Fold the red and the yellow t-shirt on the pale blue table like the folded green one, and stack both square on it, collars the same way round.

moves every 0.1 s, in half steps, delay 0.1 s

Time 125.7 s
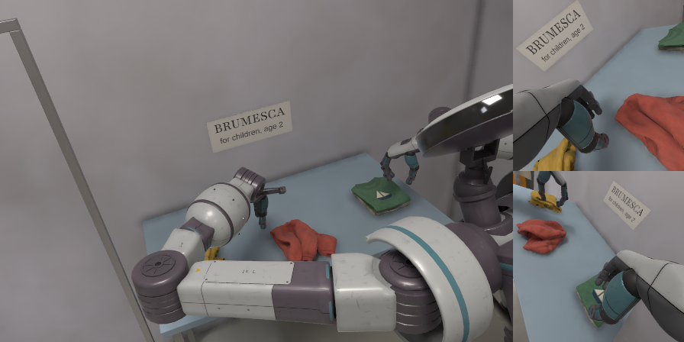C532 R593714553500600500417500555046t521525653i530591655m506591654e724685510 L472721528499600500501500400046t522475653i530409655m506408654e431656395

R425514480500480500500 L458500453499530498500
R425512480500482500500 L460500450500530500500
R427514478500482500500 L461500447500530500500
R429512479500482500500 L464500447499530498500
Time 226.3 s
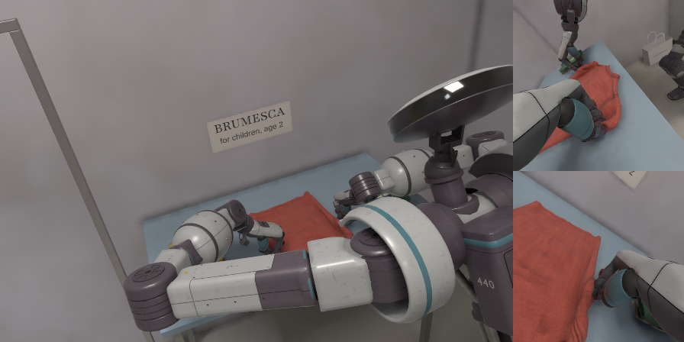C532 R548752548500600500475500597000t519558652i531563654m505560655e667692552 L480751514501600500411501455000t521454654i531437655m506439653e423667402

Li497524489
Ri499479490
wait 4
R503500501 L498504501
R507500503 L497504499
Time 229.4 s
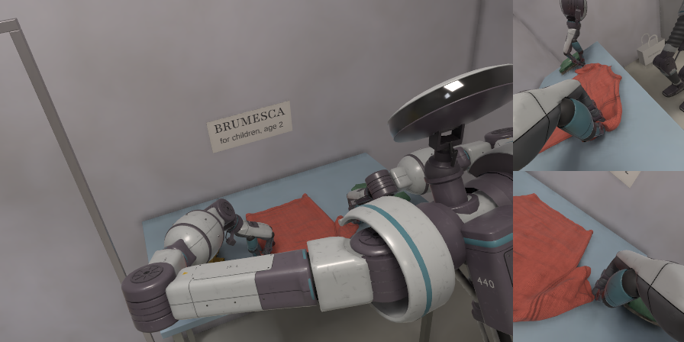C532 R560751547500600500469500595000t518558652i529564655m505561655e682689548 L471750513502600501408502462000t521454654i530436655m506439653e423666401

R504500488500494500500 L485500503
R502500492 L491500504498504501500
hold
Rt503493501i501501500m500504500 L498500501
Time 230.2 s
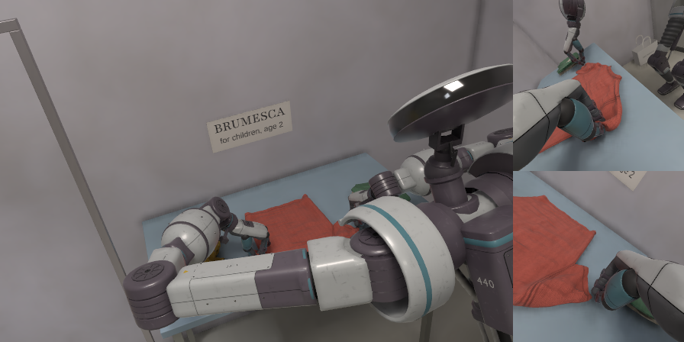C532 R561751544500600500466500594000t519553652i531566656m505564655e683689547 L468750514501600500406501465000t521454654i530436655m506439653e423667403

R498490501500498500500t501495500i501504500m499506500e502486506
R496476505500496500500t501481501i501516502m498518502
R492460510500492500500t501474501i501524501m500520501
R490450514498488501500t500477501i499517500m501520500
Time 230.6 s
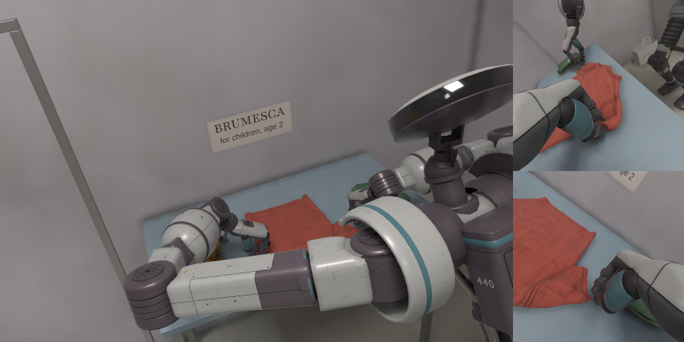C532 R560748545500600500464500593011t520543652i532574656m503575656e683686548 L468750514501600500406501465000t521454654i530436655m506439653e423667403

R485452517498482501500i498512499m502511499
R478460521500478500500t500495500
R471470526500474500500t501499500
R465472527500470500500e497470509
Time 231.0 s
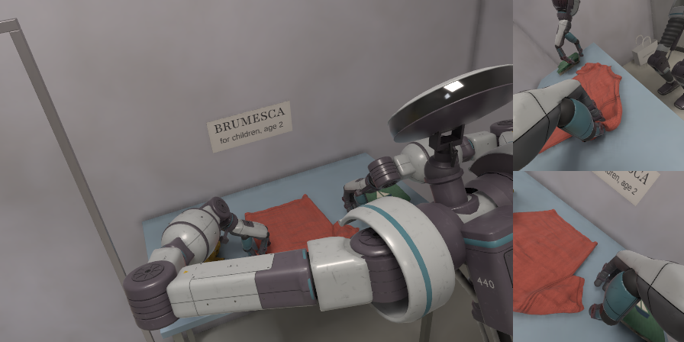C532 R557739548500600500452500588044t520525653i530590655m505590655e684681550 L468750514501600500406501465000t521454654i530436655m506439653e423667403

R461476525500470500500m501500500
R456476524500470500500i500499499
R451478524498470501500
R448480526499470503500t501501501
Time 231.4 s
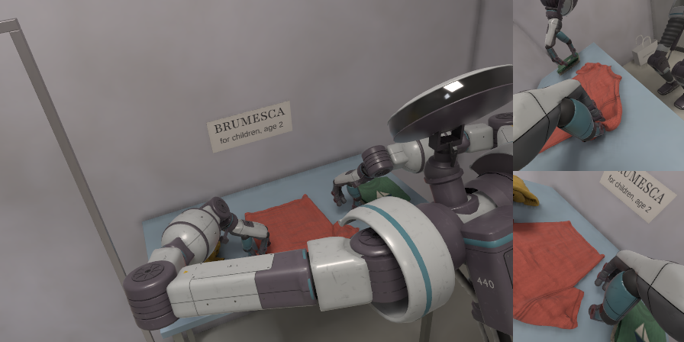C532 R548734553501600500434501575044t521525653i530590655m506590655e680676552 L468750514501600500406501465000t521454654i530436655m506439653e423667403

R444484527499470503500m500500499
R441486526500470500500e463484517
R440488525500470500500e459484517
R439488523499470503500e458486516
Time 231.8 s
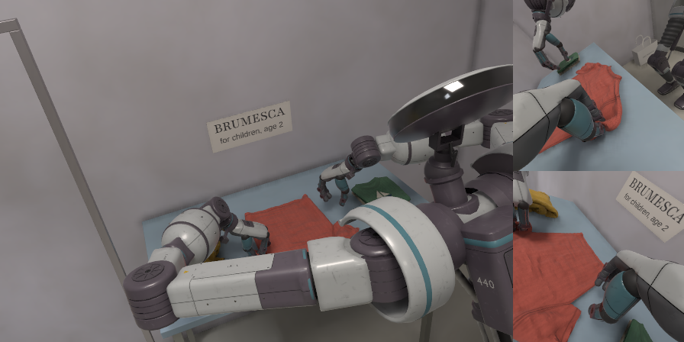C532 R537731559501600500419501559043t522526653i530589654m506590654e672673555 L468749514501600500406501465000t521454654i530436655m506439653e423667403

R439492523499470503500
R438492526501470502500
R437496524500470500500
R438498521500472500500
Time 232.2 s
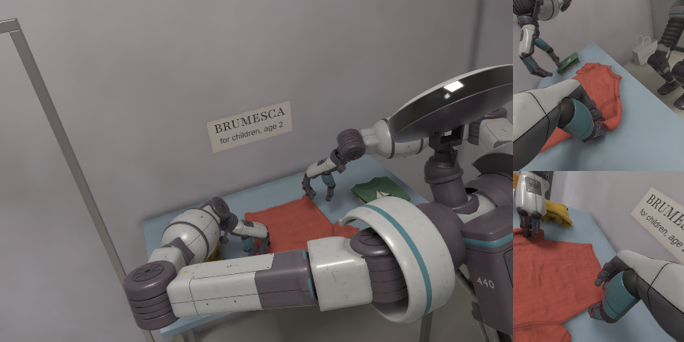C532 R524729563501600500409501541043t522526653i530589654m506590654e662671558 L468750514501600500406501465000t521454654i530436655m506439653e423667403

R436500520499472503500
R434502519499472503500
R429504520501472502500
R427506519500474500500e426500507
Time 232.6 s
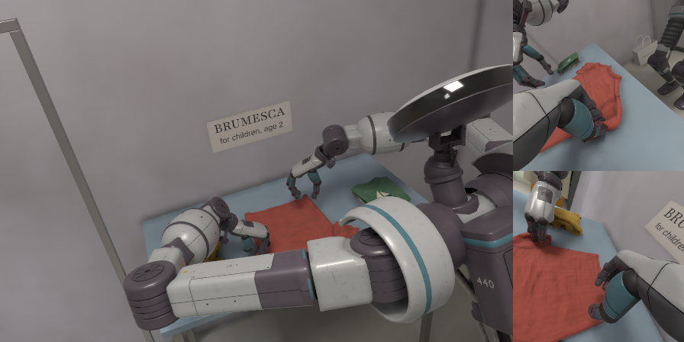C532 R511729567500600500402501521043t522526654i530589654m506590654e649672560 L468750514501600500406501465000t521454654i530436655m506439653e423667403

R423510517500474500500e419502504 L500500500502500499500
R420512516500472500500e415508500
R420514513501472502500e412514497
R420514513501474502500
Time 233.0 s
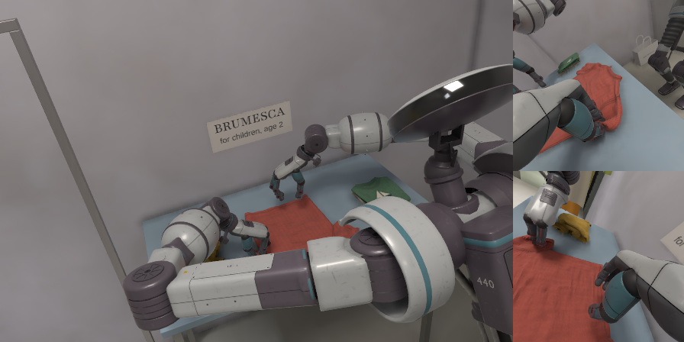C532 R495731571501600499400501502043t522526654i530589654m506590654e632673561 L468749514501600501406502465000t521454654i530436655m506439653e423667402

R421516511501474502500
R422516508501472502500
R425520506500472500500
R426522503500474500500
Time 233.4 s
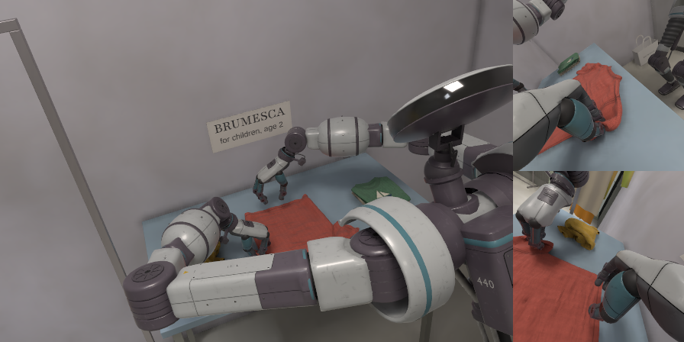C532 R478734572500600499402500482043t522526654i530589654m506590654e612678557 L468749514501600501406502465000t521454654i530436655m506439653e423667402

R429526501503480501500e409510473
R435532499503486501500
R444536498503490501500
R452540495500492500500
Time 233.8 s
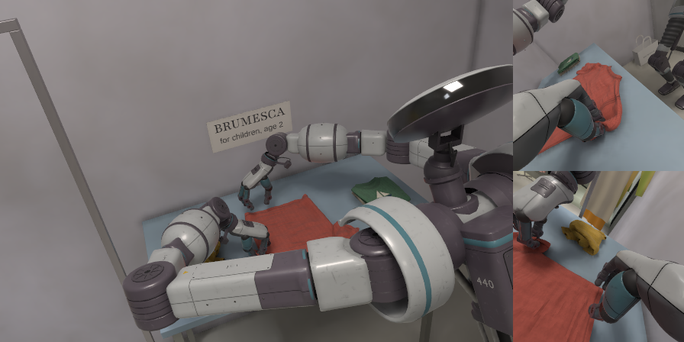C532 R464740573500600499405500469043t522526654i530589654m506590654e594681551 L468749514501600501406502465000t521454654i530436655m506439653e423667402

R463532495
R476522496503498501500
R490508499503498501500
hold
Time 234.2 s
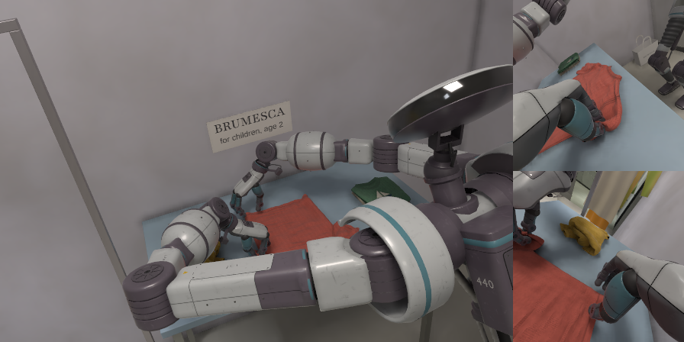C532 R458746572500600500406500466043t522526654i530589654m506590654e587683547 L468750514502600501406502465000t521454654i530436655m506439653e423667402

hold
hold
R500506500
R500510500
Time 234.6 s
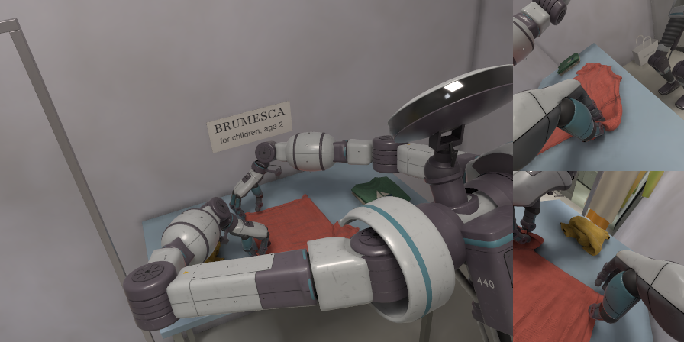C532 R458746572500600500406500465043t522526654i530589654m506590654e587683547 L468749514502600501406502465000t521454654i530436655m506439653e423667402

R500516500
R500518500
R500522500
R500522500
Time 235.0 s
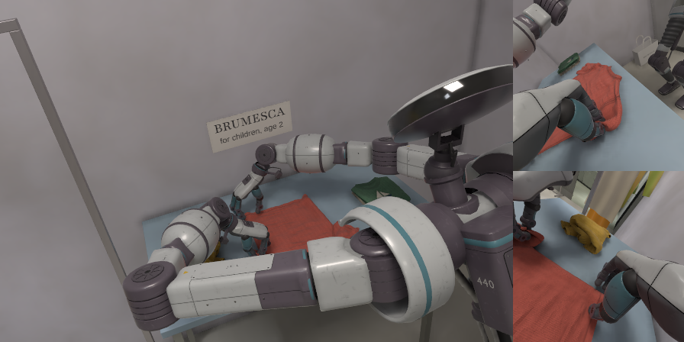C532 R458749572500600500406500465043t522526654i530589654m506590654e586685546 L468750514502600501406502465000t521454654i530436655m506439653e423667402

R499518498
R499512498
hold
hold
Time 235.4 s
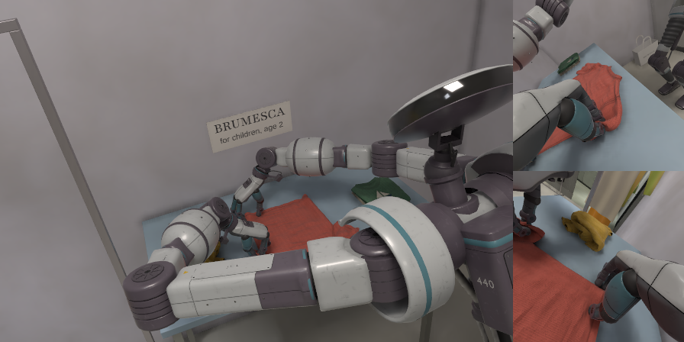C532 R458752572500600500406500465043t521526654i530589654m506590654e586686546 L468749514501600501406502465000t521454654i530436655m506439653e423667402

hold
R503504501t500503499i500499500m500499500
Rt500506499i500496500m500496500
R506506501t500505500
R506504501i500496500m500496500e508496505
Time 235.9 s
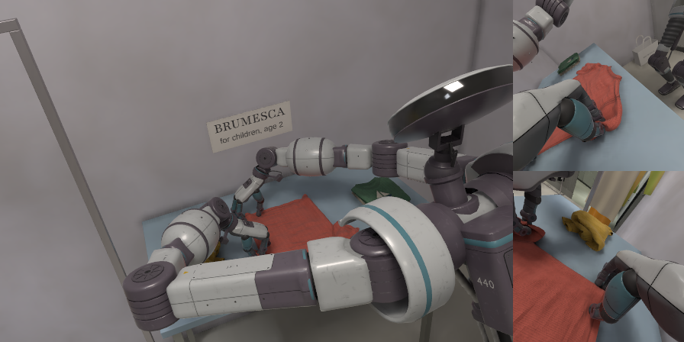C532 R458752572501600500406501465038t521529653i530587654m506588654e586686546 L468749514502600501406502465000t521454654i530436655m506439653e423667402

R507504503t500503500i500496500m500496500
Rt501503500i500496500m500496500
R507506503t500504500i500496500m500496500
R507504503i500496500m500496500
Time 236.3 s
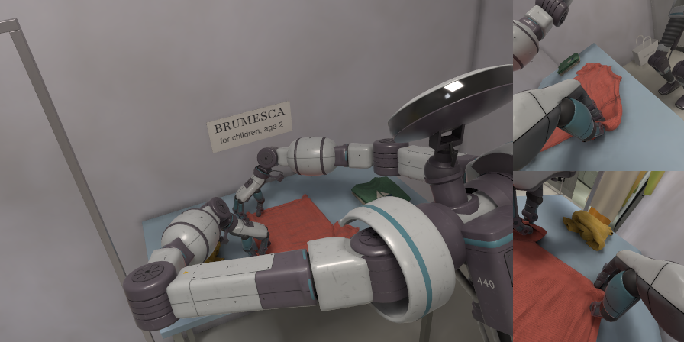C532 R459752572501600500406501465030t521532653i530582654m506583654e587686547 L468749514502600501406502465000t521454654i530436655m506439653e423667402

R507504503t501504500i500496500m500496500
R505506504t501503500i500496500m500496500
R507506503t500503500i500496500m500496500
Rt500503500i500496500m500496500
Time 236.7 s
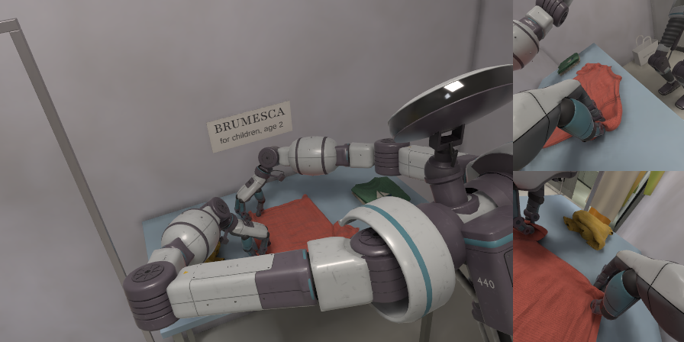C532 R460752572501600500406501465020t521537653i530578654m506578654e589686547 L468749514502600501406502465000t521454654i530436655m506439653e423667402

R506506501t500503500i500496500m500496500
R507506503i500495500m500496500
R507506503t500503500i500495500m500496500
Rt500502501i500495500m500496500
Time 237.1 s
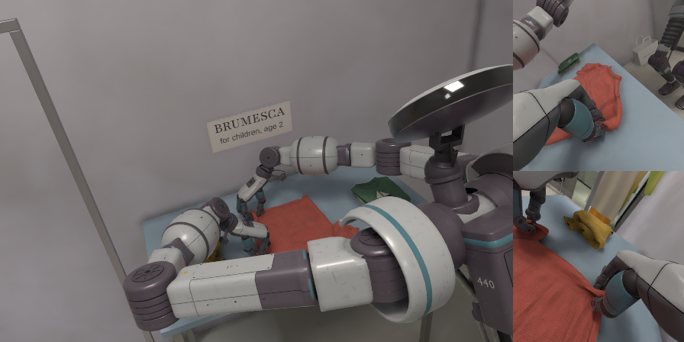C532 R461752573500600500406500465011t521542652i530573655m506573654e590686548 L468749514502600501406502465000t521454654i530436655m506439653e423667402

R504506502t500502501i500494500m500495500
Rt500503500i500494499m500495500
Rt500504500i500494500m500495500
R501506502t500504500i500494500m500495500
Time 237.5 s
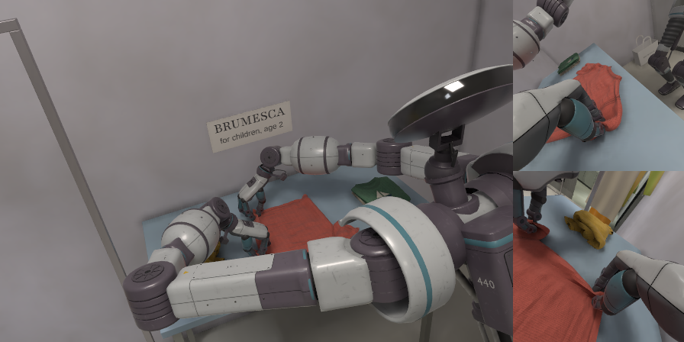C532 R462752573500600500406500465003t521544653i530567655m506568654e590686548 L468749514501600501406502465000t521454654i530436655m506439653e423667402

Rt500505500i499494499m500495500
Rt500501500i499494499m500494500
Rt501508498i499492498m500497499
Rt502521493i499484494m501493496
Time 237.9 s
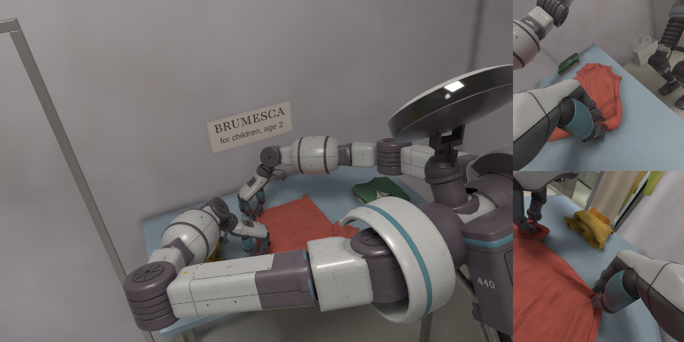C532 R462752573500600500406500465000t521544654i530565656m506564656e590686548 L468749514501600501406502465000t521454654i530436655m506439653e423667402

Rt504533487i499476490m501490494
Rt505536484i498474488m501488493
hold
R501504502t505536485 L501496502
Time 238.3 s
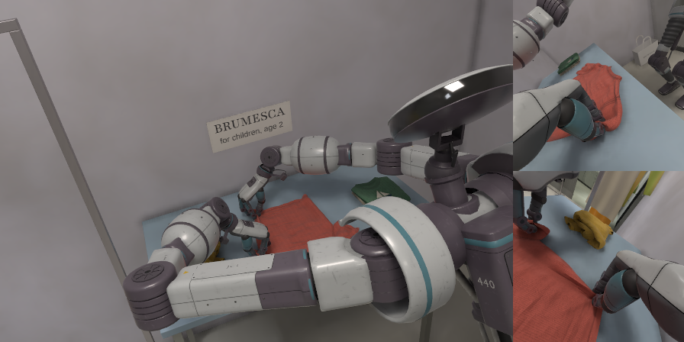C532 R462752573500600500406500465000t521546654i530564655m506563654e590686548 L468749514501600501406502465000t521454654i530436655m506439653e423667402

R501500502 L502492503498500501500
R504496502 L507484503
R505490504 L509478503
R507486503 L513472506501500502500
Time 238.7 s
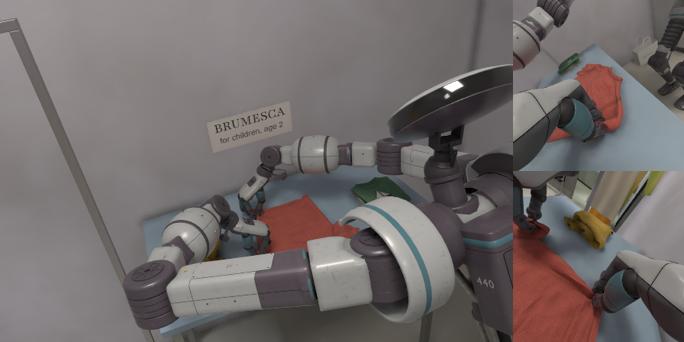C532 R462751573501600500406500465000t521546654i531563655m506563654e591686549 L469747514501600500406501465000t521454654i530436655m506439653e423666403

R507484503 L517472508e499486510
R508486502 L520476509499500503500e498482508
R509488503 L522480508
R509490503 L524482508
